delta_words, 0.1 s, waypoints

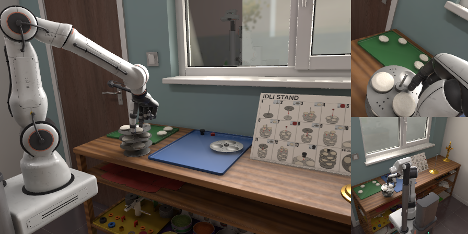R -198 350 1196, -21 98 6, 26 0 96, 43, tips 21 22 177, 21 111 178, 9 62 104, -14 59 90, -30 55 82. Base. Camera 1312, -1 25 97, 100 6 0

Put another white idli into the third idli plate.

R up 14 away 1 tipaway 0t500500500i500501500m500500500r500500501l500500502 B500500500
